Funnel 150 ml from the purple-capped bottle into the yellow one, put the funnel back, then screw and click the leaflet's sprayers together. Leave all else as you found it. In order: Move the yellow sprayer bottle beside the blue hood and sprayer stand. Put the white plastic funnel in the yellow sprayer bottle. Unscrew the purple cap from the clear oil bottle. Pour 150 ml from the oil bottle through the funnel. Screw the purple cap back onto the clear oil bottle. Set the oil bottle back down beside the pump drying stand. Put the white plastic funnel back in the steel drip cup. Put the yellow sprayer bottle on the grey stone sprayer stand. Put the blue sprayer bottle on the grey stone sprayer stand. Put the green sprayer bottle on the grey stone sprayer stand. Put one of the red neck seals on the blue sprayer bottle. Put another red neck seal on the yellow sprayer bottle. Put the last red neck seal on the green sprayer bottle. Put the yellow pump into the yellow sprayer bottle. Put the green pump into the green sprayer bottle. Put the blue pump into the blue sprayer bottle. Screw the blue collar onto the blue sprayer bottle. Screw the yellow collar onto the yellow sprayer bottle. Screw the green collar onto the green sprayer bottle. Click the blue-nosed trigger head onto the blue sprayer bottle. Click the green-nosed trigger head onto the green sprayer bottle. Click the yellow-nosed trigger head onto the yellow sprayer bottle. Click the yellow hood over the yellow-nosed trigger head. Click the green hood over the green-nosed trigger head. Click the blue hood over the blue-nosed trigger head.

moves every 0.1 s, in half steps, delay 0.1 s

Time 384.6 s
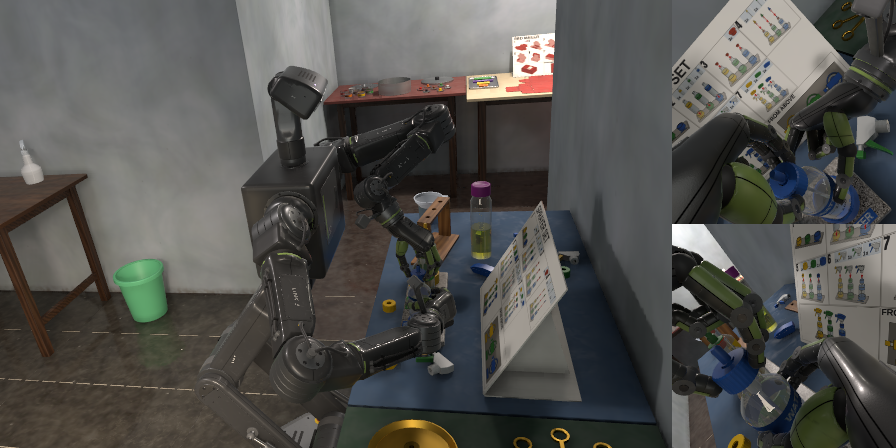C524 R531679537463533587592500540047t515514625i524576625m507576625r490543556l478542551e468646440 L529662538501600501410501543029t515474624i524431625m506430624r490460564l479461558e552593605

L499498502500504500500t502477493i498513497m500512496r500500497l501499497
L499498502500522500500r500500497
L499498504500544500500t503476492i498514497m500513496r500500497l500500498
L499498504502572501500t502474491r500500497l500500498e512506578
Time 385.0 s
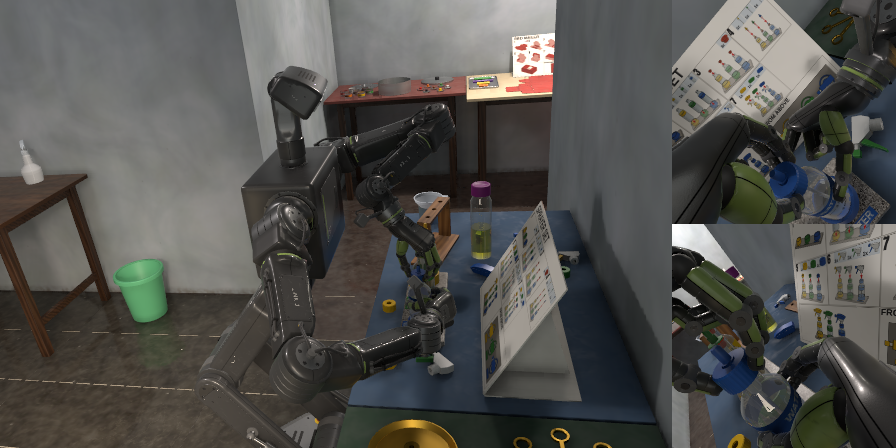C524 R530679537463533587592500540047t515514625i524575625m507576625r490543556l478542551e468646440 L529662537501600501415500553028t515474624i524432625m506431624r490460561l479460555e553593607

L499500504502594501500t502472490i498515496m500513496l500500498
L499500504500596500500t502469488i498516495m500514495r500499498l500499498e503508587
L499500504499588502500t502468488i498517495e493488563
L499500502502580501500
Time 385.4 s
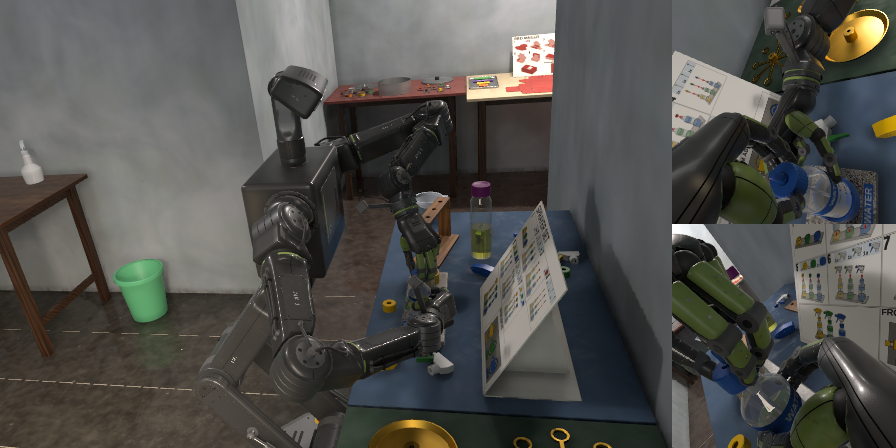C524 R531679537463533587592500539047t515514625i524576625m506576625r490543556l478542551e468646440 L529662538501600502464499593027t516474624i524432625m506431624r491460558l479460552e554594625

L499500502502574501500r499499499l500499499
L500500500499568502500
L502500501499566502500e510544510
L501502503500568500500r500499499e519588501
